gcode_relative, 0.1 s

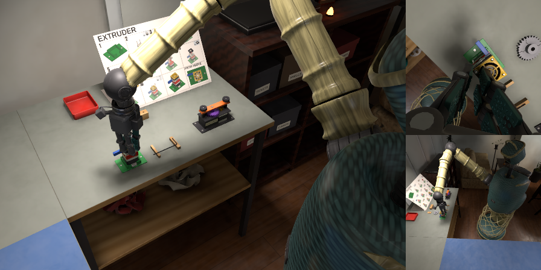R 694 -260 102, 1 0 -100, -14 -99 -1, 14. Base. Camera 293 447 895, 17 -71 -68, -97 -26 2

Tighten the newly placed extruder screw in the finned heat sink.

G4 P0
